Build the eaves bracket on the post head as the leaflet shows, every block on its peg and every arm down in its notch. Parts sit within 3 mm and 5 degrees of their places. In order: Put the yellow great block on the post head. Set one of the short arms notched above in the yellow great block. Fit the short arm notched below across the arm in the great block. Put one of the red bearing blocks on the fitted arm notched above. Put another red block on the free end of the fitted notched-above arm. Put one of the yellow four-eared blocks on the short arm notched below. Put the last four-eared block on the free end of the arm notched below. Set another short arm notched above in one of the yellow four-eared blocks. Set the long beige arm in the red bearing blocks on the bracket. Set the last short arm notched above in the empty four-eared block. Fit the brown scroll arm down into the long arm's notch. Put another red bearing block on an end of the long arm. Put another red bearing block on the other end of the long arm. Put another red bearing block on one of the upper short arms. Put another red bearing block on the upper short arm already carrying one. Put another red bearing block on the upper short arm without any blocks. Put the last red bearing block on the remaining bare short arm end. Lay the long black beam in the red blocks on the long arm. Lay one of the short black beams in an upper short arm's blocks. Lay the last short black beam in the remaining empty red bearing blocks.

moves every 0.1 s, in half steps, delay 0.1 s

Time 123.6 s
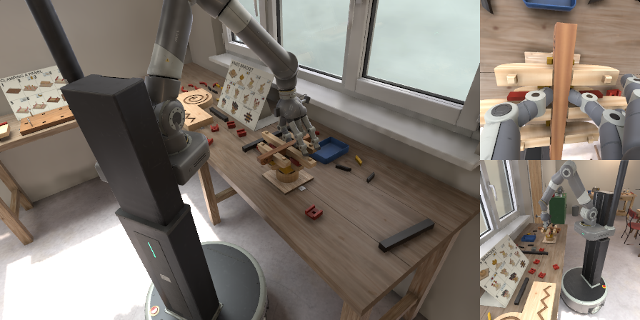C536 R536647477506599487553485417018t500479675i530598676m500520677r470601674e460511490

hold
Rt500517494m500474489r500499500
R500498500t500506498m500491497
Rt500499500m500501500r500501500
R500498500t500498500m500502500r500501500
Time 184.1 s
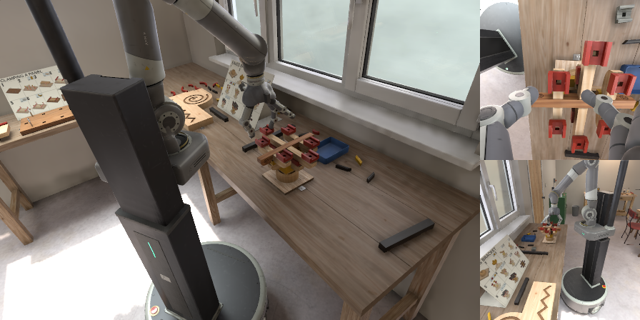C536 R507629478503600501585497553066t500455676i530622659m500544679r470623659e434496450

Ri500503497
Ri500505496
Rt500493502i500499500m500507501r500496503
Rt500477504i500489507m500520503r500485511
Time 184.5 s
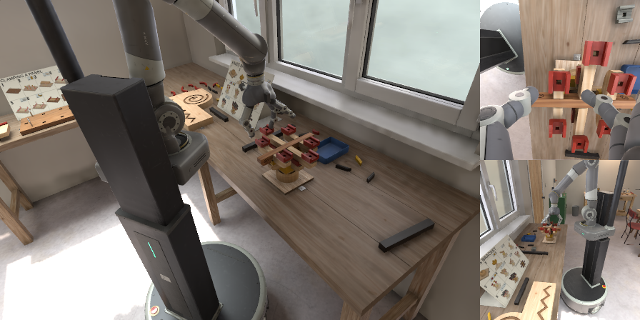C536 R507629478503600501585497553066t500454676i530621660m500544679r470625657e434496450

Rt500463502i500477514m500537501r500475517
Rt500460498i500481511m500537498r500473516
Rt500474497i500488506m500523497r500479511
Ri500491503m500513497
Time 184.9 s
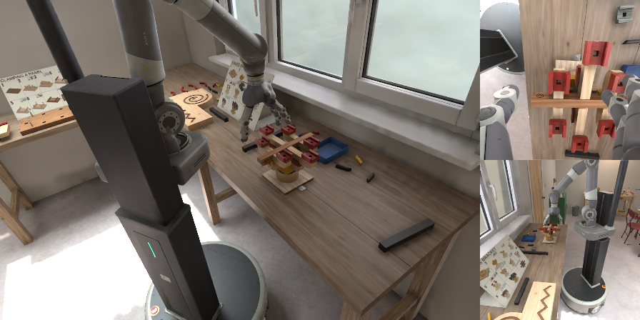C536 R507629478503600501585497553141t500417679i530598675m500582680r470598674e434496450

Rt500492497
Rt500495498i500495502
R500498500t500501499i500494501m500496500r500494501
R498490503500498500500t500511500i500487501m500488500r500487501
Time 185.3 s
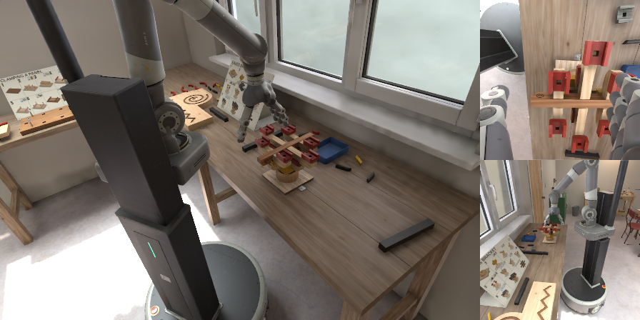C536 R507629478503600501585497553152t500408676i530591678m500590678r470591678e434496450

R492482509500494500500t500512500i500488500m500488500r500488500
R480482521500484500500t500510499i500490499m500489499r500490499
R470486533500472500500t500507499i500490499m500489499r500490499
R463498545500462500500t500506500i500489500m500489500r500489500
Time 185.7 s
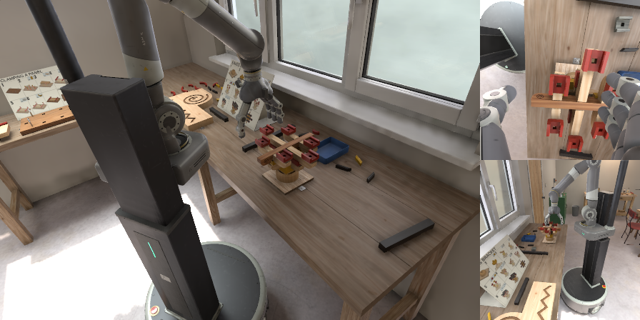C536 R504625481503600501580497560130t500421676i530576678m500574678r470576678e431496448

R461508556502456501500t500506500i500488500m500488500r500488500
R463516562502454501500t500507499i500488500m500487500r500488500
R469522563502452501500t500508499i500488500m500488500r500488500
R475528564502452501500t500509499i500488500m500488500r500488500
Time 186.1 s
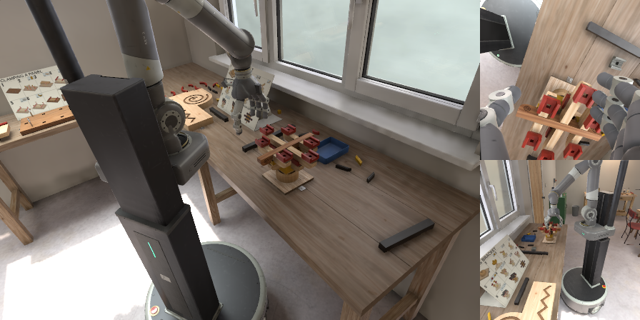C536 R496628493503600502555497583108t500428676i530562678m500559678r470561678e430496448

R479530565502452501500t500509500i500488500m500488500r500488500
R487534564502452501500t500510500i500488500m500488500r500488500
R492538563502452501500t500511500i500488500m500488500r500488500
R500542566503452499500t500512500i500488500m500488500r500488500
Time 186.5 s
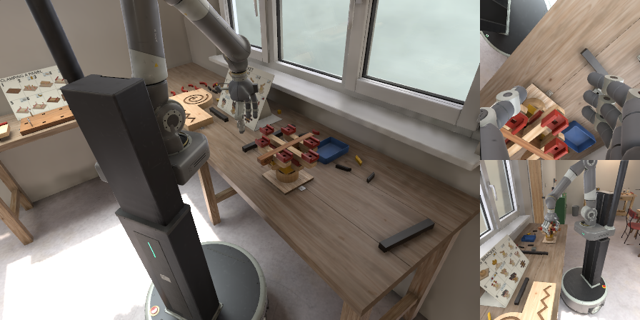C536 R492635507501600503521497598084t500438676i530547678m500545678r470547678e437497457

R506544567503452499500t500511500i500489500m500495500r500489500
R512546566502454501500t500512500i500495500m500495500r500495500
R515550563502454501500t500512500i500496500m500497500r500496500
R522554560503456499500t500512500
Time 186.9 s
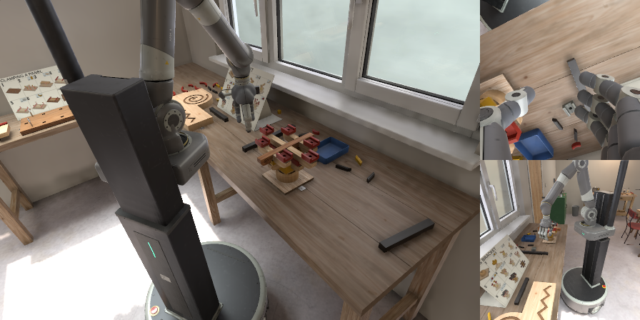C536 R494646524499600503480497598060t500453676i530537678m500536678r470536678e452502474

R524556557503460499500t500501500i500499500m500499500r500499500
R527560552503464499500t500504500i500496500m500496500r500496500
R527564544503470499500t500503500i500499500m500499500r500499500
R521562534503476499500t500505500
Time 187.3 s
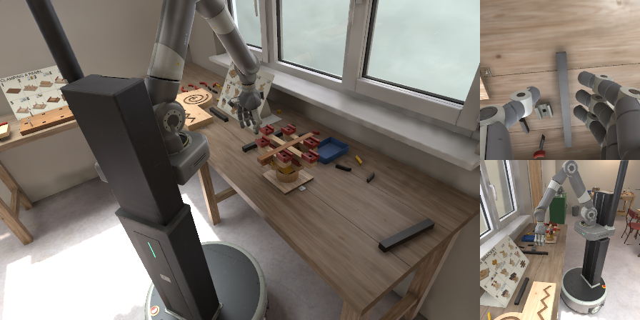C536 R499660535498600503454496589052t500458676i530534678m500533678r470533678e464511487

R517554522503484499500t500505500r500501500
R511542513501492498500t500505499i500498500m500498500r500498500
R504528505t500502500i500501500m500501500r500501500
R500514500t500501500i500501500m500501500
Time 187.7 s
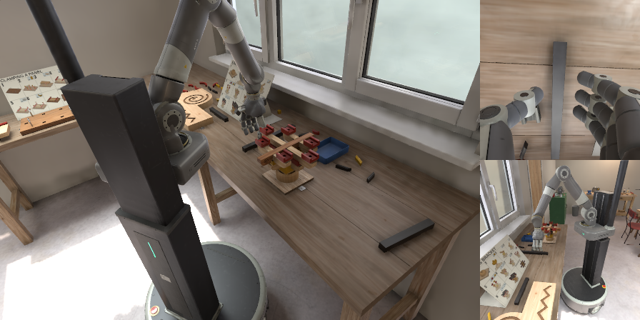C536 R502669539498600503447496585047t500463676i530533678m500533678r470533678e470517493

R501504498502500501500
hold
hold
R515520509t500504500i500496500m500496500r500496500
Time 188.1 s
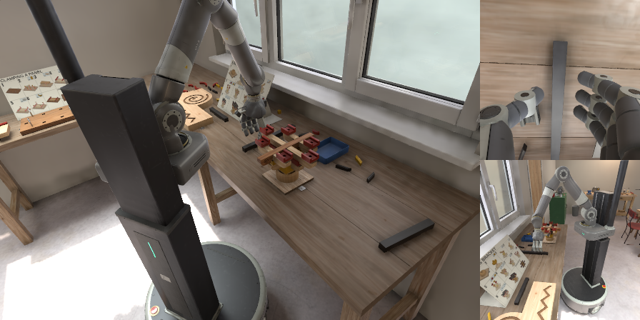C536 R502670539497600504447495585048t500463676i530535678m500534678r470534678e472518493

R528538519501500498500t500505500i500495500m500495500r500495500
R527544517i500495500r500495500
R514536508t500505500i500495500m500495500r500495500
R503524502t500504500i500495500m500495500r500495500
